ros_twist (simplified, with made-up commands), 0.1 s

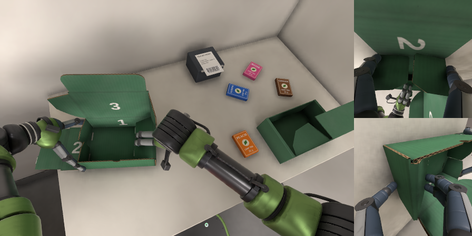R 475 74 48, 38 50 -78, 12 81 58, 57, tips 0 -42 145, 12 33 147, -12 31 147. L 529 272 29, -16 -65 -74, 97 -24 0, 126, tips 0 79 143, 12 -73 146, -12 -88 139. Base. Camera 245 84 636, 44 -19 -88, -28 -96 6

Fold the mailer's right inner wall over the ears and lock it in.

right_twist: {linear: {x: 0.003, y: -0.004, z: -0.026}, angular: {x: -0.31, y: 0.06, z: -0.09}}
right_gripper: {position: 0.055}
right_thumb: {thumb_x: 0.000, thumb_y: 0.000, thumb_z: 0.000}
right_index: {index_x: 0.000, index_y: 0.000, index_z: 0.000}
right_middle: {middle_x: 0.000, middle_y: -0.012, middle_z: 0.000}
left_twist: {linear: {x: 0.000, y: 0.000, z: 0.000}, angular: {x: 0.00, y: 0.00, z: 0.00}}
left_gripper: {position: 0.126}
left_thumb: {thumb_x: 0.000, thumb_y: 0.000, thumb_z: 0.000}
left_index: {index_x: 0.000, index_y: 0.000, index_z: 0.000}
left_middle: {middle_x: 0.000, middle_y: 0.000, middle_z: 0.000}
cmd_vel: {linear: {x: 0.000, y: 0.000}, angular: {z: 0.00}}
